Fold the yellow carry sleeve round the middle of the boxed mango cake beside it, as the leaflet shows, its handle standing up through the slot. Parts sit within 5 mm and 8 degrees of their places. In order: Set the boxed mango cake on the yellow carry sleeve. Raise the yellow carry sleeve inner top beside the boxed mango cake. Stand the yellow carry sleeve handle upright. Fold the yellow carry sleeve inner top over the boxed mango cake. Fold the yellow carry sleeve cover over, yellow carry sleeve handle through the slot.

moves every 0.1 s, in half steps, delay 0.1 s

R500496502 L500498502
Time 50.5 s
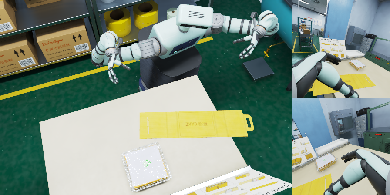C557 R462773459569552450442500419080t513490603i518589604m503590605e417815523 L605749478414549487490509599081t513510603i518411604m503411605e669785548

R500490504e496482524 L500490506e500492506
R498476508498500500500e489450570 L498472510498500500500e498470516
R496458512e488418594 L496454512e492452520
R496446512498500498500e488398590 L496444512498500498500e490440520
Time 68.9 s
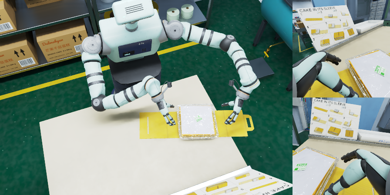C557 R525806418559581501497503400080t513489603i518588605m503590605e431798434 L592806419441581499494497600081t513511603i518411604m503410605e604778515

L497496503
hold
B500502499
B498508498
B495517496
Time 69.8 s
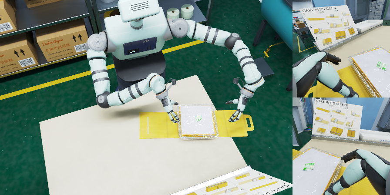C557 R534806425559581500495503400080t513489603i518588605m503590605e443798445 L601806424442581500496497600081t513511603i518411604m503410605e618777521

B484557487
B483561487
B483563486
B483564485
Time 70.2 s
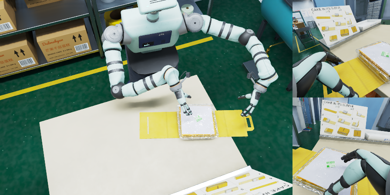C557 R553806435559581497491503400080t513489603i518588605m503590605e463798459 L620806432441581502500497600081t513511603i518411604m503410605e641778528

B483563486
B483560487
B484556487
B486551488
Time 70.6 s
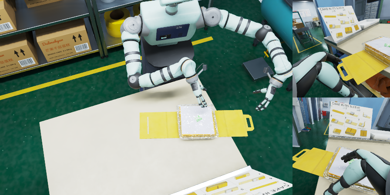C557 R574806446558581495487503401080t513489603i518588605m503590605e483798474 L640806440441581505505497600081t513511603i518411604m503410605e664778535

B487545490
B489537492
B492527494
B495518496
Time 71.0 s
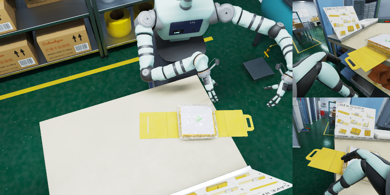C557 R588806453558581493484503401080t513489603i518588605m503590605e496798482 L654806445441581507508497600081t513511603i518411604m503410605e679778538

B498508498
hold
hold
hold
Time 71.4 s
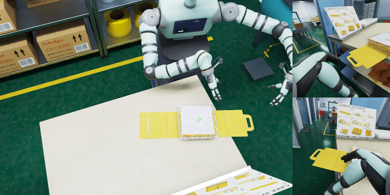C557 R589806454558581493483503401080t513489603i518588605m503590605e498798483 L655806445442581507508497600081t513511603i518411604m503410605e681778539

hold
hold
hold
hold
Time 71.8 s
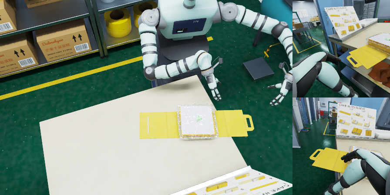C557 R590806454558581493483503401080t513489603i518588605m503590605e498798483 L656806446442581507508497600081t513511603i518411604m503410605e681778539

R473498492498494498500 L480500498513482505500
R452498483499490494500 L463504492528464512500
R442498477499488494500 L455504490533456516500
R440500476499486494500 L453506490535452516500
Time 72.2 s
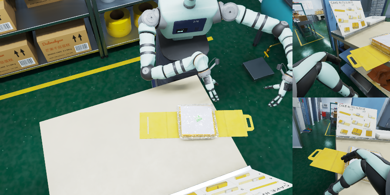C557 R583806452561579495488503401080t513489603i518588605m503590605e488799484 L650807444436576507491483598081t513511603i518411604m503410605e681774538

R440500476500486492500 L453508490537452516500
R440500476500488492500 L453506490537452516500
R438500476497488493500 L453506490537452516500
R438500476497486493500 L453506490537452516500
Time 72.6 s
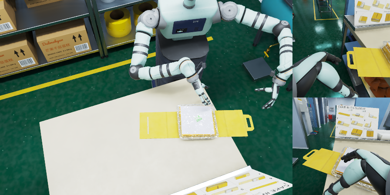C557 R570807447565576501499502400080t513489603i518588605m503590605e472801488 L640809442425567503461454580081t513511603i518411604m503410605e678771532

R440500476499486494500 L453506490537452516500
R440500474500486492500 L451506491537452516500
R440500474500486492500 L451510491537452516500
R442502477499488494500 L455518492533456516500
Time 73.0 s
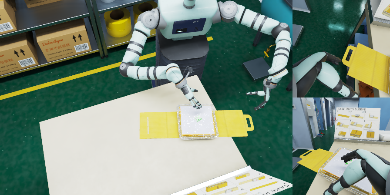C557 R556807441569572507510501400080t513489603i518588605m503590605e459800494 L629811439419558492445429544081t513511603i518411604m503410605e674768524

R460508485499492496500 L467540499515474514500
R481514494 L482562506495494511500
R496516501 L495560511484504509500
R500516502500500500500 L499544512480508508500
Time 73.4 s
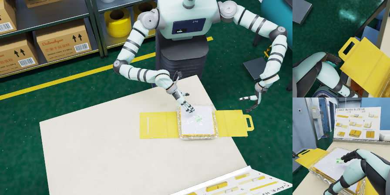C557 R549810439570571510515500401080t513489603i518588605m503590605e455801497 L623822439415551484447421530081t513511603i518411604m503410605e673775524

R500508502 L498522510485506503500
hold
L500498502
hold
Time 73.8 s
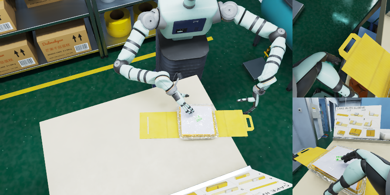C557 R549812439570571511515500401080t513489603i518588605m503590605e455802497 L623827440414548483450422538081t513511603i518411604m503410605e675777527

R500498502
hold
R502498502
L500498502500502502500
R502496502
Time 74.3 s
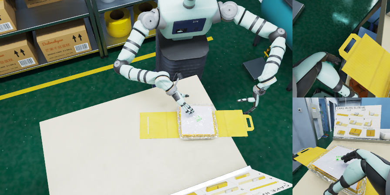C557 R549812439570571511515500401080t513489603i518588605m503590605e455802497 L623827440414547483450422539081t513511603i518411604m503410605e675778527

L500496502500500500500
hold
hold
R499510504 L477496503
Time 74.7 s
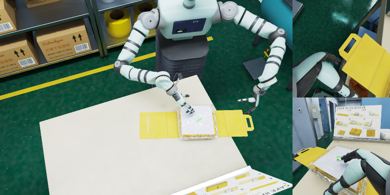C557 R550812439570571511515500401080t513489603i518588605m503590605e455802497 L623827440413547484451422539081t513511603i518411604m503410605e675778527

R499520504 L457492501
R497516503 L461476500
R498508502 L475462503498502500500
R500504502 L483464502484512497500
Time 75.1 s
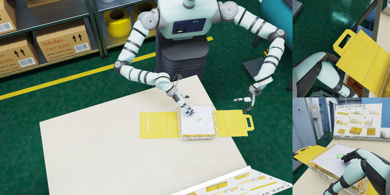C557 R549815439570571510515500401080t513489603i518588605m505590605e455804498 L616824440413547484450422539081t513511603i518410604m503410605e674776525

L488476499471524492500
Rm497500500 L490488498463530490500
L491496496459532491500i501501500
R501502504 L491500496457532490500
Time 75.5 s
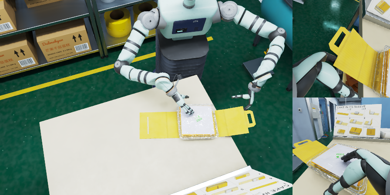C557 R549816439570571510515499401080t513489603i518588605m505590605e455804498 L614820440413549489456437564081t513511603i517410604m503410605e675779527

L487500495459532491500
R501502504m496499501 L481492492459532491500
R501502504 L476480489461532491500
Rm496497501 L467458491475522494500
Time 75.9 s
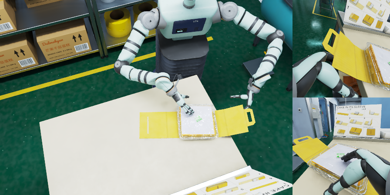C557 R550816439570571510515499401080t513489603i518588605m504592604e455804499 L610819439414551494472464589081t513511603i518411604m503410605e674786529

L456438494489512495500
Rm497496501 L443434498491512494500
L433440499490514492500
Rm497495502 L422454499487518487500
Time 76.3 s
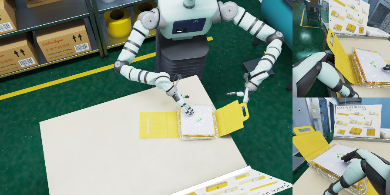C557 R550816439570571509515499401080t513489603i518588605m504592605e455804499 L600807438416555498482475595081t513511603i518411604m503410605e671782523

Rm496495502 L418470500483522484500
Rm496494502 L422486501485522486500i500502500
L432500501486520489500i500503501
Rm496494501 L451510501488516491500i500505501
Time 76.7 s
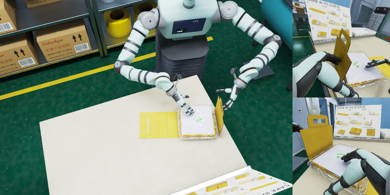C557 R549815439570571509515498401080t513489603i518588605m504591605e455804499 L583803438423563504496488599081t513511603i518411604m503410605e664782515

L469512501489514493500i500507502
Rm496493501 L479516502491514494500i500508502
L487520501492512492500i500508502
L492520500493512492500i500499500
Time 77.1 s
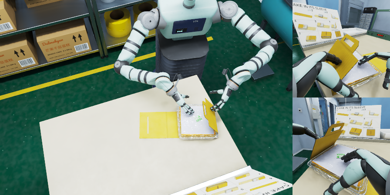C557 R549815439570571509515498401080t513489603i518588605m503591605e455804499 L577806438427568507506496600081t513511603i517418606m504410605e661785512

L496520501495510495500i500494499
L502522502497506497500i500492498
Rm497493501 L506524501498504498500i500494498
L508524502i500497499
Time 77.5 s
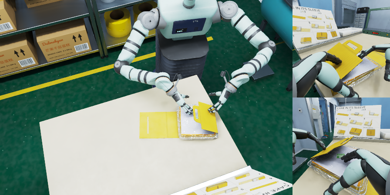C557 R549815439570571509515498401080t513489603i518588605m503591605e455804499 L576811438430571508512501599081t513511603i517413605m505410605e660788513

L510522502m498501501
Rm497492501 L508516502m497501501
Ri501502499 L504512501m495502501
Ri501503499 Lm494503501
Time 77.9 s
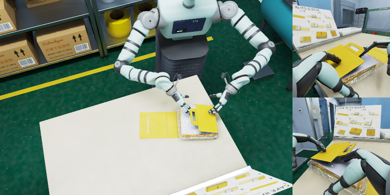C557 R549815440570571509515498401080t513489603i517587605m504591605e455804499 L578814439430571508513502599081t513511603i518411604m509409605e660789514

Lm493503501
Rm496492501 Lm492503501
Ri501504498
Lm491504501
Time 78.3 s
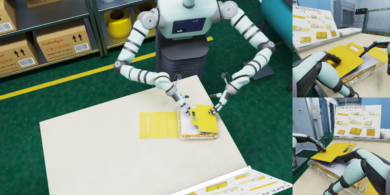C557 R549815440570571509515498401080t513489603i517589604m504590605e455804499 L578814439430571507513503599081t513511603i518411604m509409605e660789514

Ri502503499 Lm490504501
hold
Rm496492501 Lm490505501
Ri501503499 Lm490505501
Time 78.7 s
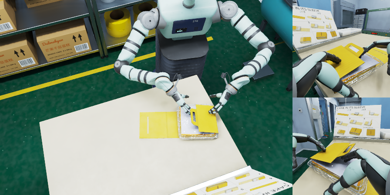C557 R549815439570571509515498401080t513489603i518590604m504590605e455804499 L578814439430571507513503599081t513511603i518411604m507409605e660789514

Rm496491502 Lm490505501
Lm489505501
Lm490505502
hold
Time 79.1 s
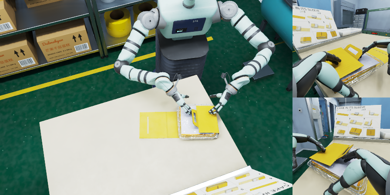C557 R549815439570571509515498401080t513489603i518591604m504590605e455804499 L578814438430571507513503599081t513511603i518411604m502410605e661789514

Ri501500500 Lm493505502
hold
Rm495492501
Ri501500500
Ri501499500 Lm495505500
hold
Lm496504500
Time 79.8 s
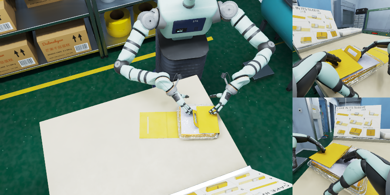C557 R549815439570571509515498401080t513489603i518589604m503590605e455804499 L578814438430571507513503599081t513511603i518411604m501411605e661789514

Ri501500500
Rm496492501 Lm497504501
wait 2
Lm497504501
Lm498504501
Lm498504502
hold
Ri502499500
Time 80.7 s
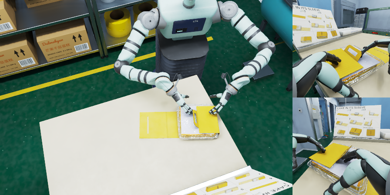C557 R549815439570571509515498401080t513489603i518589604m503589605e455804499 L578814438430571507513502599081t513511603i518411604m503410605e661789514

Ri501498500
R499502504i501497501 Lm498504501
R493496503i501496501
R487488501i501495502
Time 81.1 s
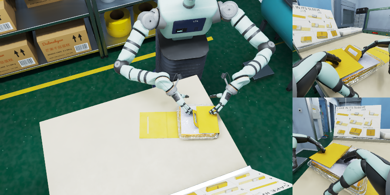C557 R549815439570571510515499401080t513489603i518586604m502587606e455804499 L578814438430571507513502599081t513511603i518411604m504411606e661789514

R484484500i501495501m497496500
R486482499i501495501m500501500
R500488498m503506499
R513496499i500497501m504507499 Lm496503500
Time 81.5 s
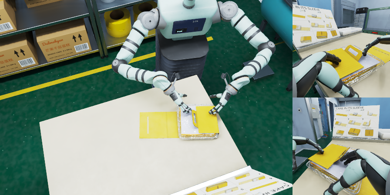C557 R547812439570571510515500401080t513489603i518580606m500584606e453801498 L578814438430571508513502599081t513511603i518411604m504411606e661789514

R518498500i500497501 L502506502
R520498500
R520498500i501500500 Lm496503501
R518498502i500502500
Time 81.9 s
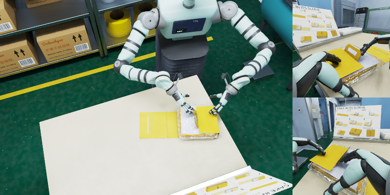C557 R550812439570571510515500401080t513489603i517577607m503589605e456802497 L578814438430571508513502599081t513511603i518411604m504411605e661789514

R512498503500500500500
Ri500503499
Ri501503499
Ri501504499
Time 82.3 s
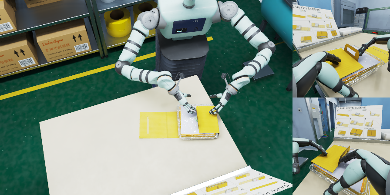C557 R552812439570571510514500401080t513489603i517578606m503589605e457802496 L578814438430571508513502599081t513511603i518411604m504411605e661789514

Ri501502500
hold
Ri501502500
Lm496503501
Ri502503499
hold
Ri502503499
hold
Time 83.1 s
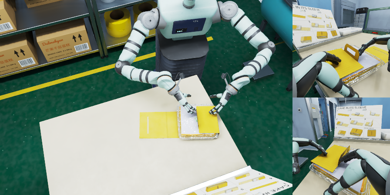C557 R552812439570571510514500401080t513489603i518580606m503589605e457802496 L578814438430571507513502599081t513511603i518411604m504411605e661789514

Ri501502500
Ri501501500
hold
Ri501499500 Lm496502501
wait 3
Ri501499501 Lm495502501
Ri501498501
hold
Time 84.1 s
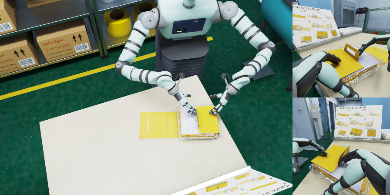C557 R552812439570571510514500401080t513489603i518580606m503589605e457802496 L578814438430571507513502599081t513511603i518411604m503411605e661789514

hold
Ri500498500
Ri500499500 Lm496502501
hold
hold
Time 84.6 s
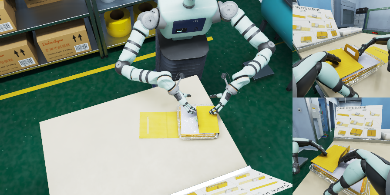C557 R552812439570571510514500401080t513489603i517580606m503589605e457802496 L578814438430571507513502599081t513511603i518411604m503411605e661789514

hold
hold
Ri501500500
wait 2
R514496503500510500500
R528496504500518500500 Lm496501501
R534496505500518500500
R534498505500514500500
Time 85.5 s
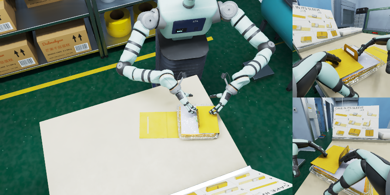C557 R555812439571571504506500400080t513489603i517579606m503589605e462804495 L578814438430571507513502599081t513511603i518411604m503410606e661789514

R532504505500508500500
R528508502
R518506502
Ri500506499
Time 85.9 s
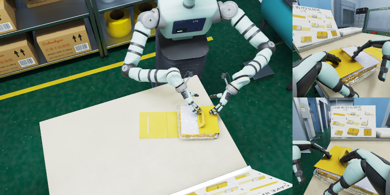C557 R561813439571571500500500400080t513489603i518580606m503590605e467806493 L578814438430571507513502599081t513511603i518411604m503410606e661789514

Ri500508498m501500501 Lm497502500
Ri500508498
L498508502
Lm498502501
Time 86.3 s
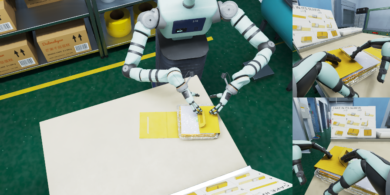C557 R561813439570571499500499400080t513489603i518588604m503590605e467807493 L578814438430571507512502599081t513511603i518411604m502410605e661789514

Rm501500501
hold
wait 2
Lm498503501
hold
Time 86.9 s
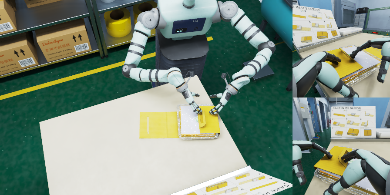C557 R562813439570571499500499400080t513489603i518589604m504590605e467807493 L578814438430571507512502599081t513511603i518411604m503410605e661789514

Rm501499501
hold
hold
hold
hold
Rm500500501 Lm498503502
hold
hold
Lm498504501
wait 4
Lm497504501
hold
Rm500500499
hold
hold
Rm500500501
hold
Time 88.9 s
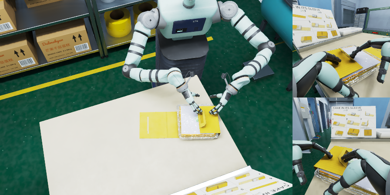C557 R562813439571571499500499400080t513489603i518589604m504590605e467807493 L578814438430571507512502599081t513511603i518411604m504410605e661789514

hold
hold
Lm497505501
hold
hold
hold
hold
hold
hold
Rm499500501
hold
hold
hold
hold
hold
hold
Lm497506501
hold
hold
hold
Rm500500499
hold
hold
Rm500500501 Lm497506502
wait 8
Lm497506501
hold
hold
hold
hold
hold
Rm499499501
hold
hold
hold
hold
hold
hold
hold
Rm500500501
hold
hold
hold
hold
hold
R483494494502482500500
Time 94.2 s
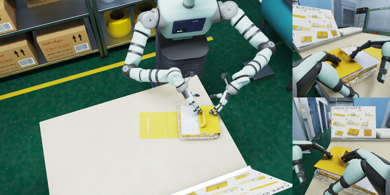C557 R562813439571571499500499400080t513489603i518589604m504590606e467807493 L578814438430571507512502599081t513511603i518411604m503410605e661789514

R459484489504472499500
R439482489511488496500m500499500
R426486492519512496500m500500499
R412488491530530494500
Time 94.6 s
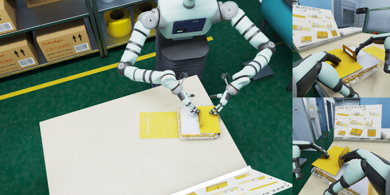C557 R552811438571569510509505401080t513489603i518589604m503589606e456800496 L578815438430571507513502599081t513511603i518411604m504411605e661789514

R398488488538542494500
R392490486542546495500 Lm496506501
R392490488542546495500
R392490488542546495500
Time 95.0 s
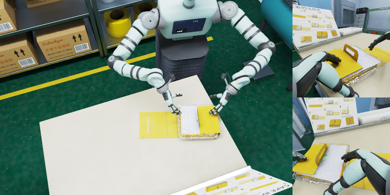C557 R530808436578563505479533408080t513489603i518589604m503590605e443791502 L578814438430571507513502599081t513511603i518411604m504410605e661789514

R394488487544546495500
R394488487544546493500
R394490487542546495500
R396498487542544495500
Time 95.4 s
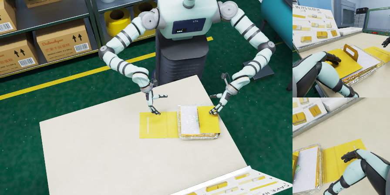C557 R506806434582557496454561436080t513489603i518589604m503590605e434779508 L578814438430571507513502599081t513511603i518411604m503411605e661789514

R402510489540542495500
R417528488531534497500
R437544488523524497500
R457546492517516498500
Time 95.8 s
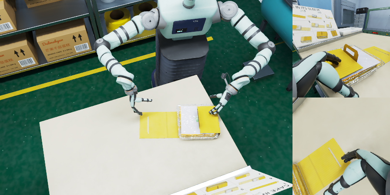C557 R486811431583555488444577469080t513489603i518589604m503590605e431776512 L578814438430571507513502599081t513511603i518411604m503410605e661789514

R472538496511510498500 Lm496505501
R486520499
R496504501500502500500
hold
